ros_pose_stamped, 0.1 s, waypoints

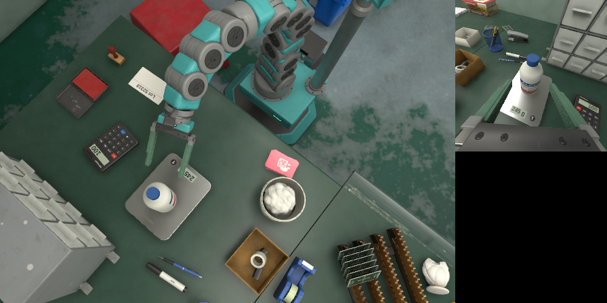R 628 27 177, 75 26 -61, 33 -95 0, 80. Camera 662 265 1060, -19 -15 -97, -64 77 0
pose: {position: {x: 0.6276, y: 0.0266, z: 0.1767}, orientation: {x: -0.884, y: -0.149, z: -0.438, w: 0.073}}
gripper: {position: 0.0800}

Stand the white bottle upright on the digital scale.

pose: {position: {x: 0.6260, y: 0.0253, z: 0.1787}, orientation: {x: -0.883, y: -0.153, z: -0.438, w: 0.074}}
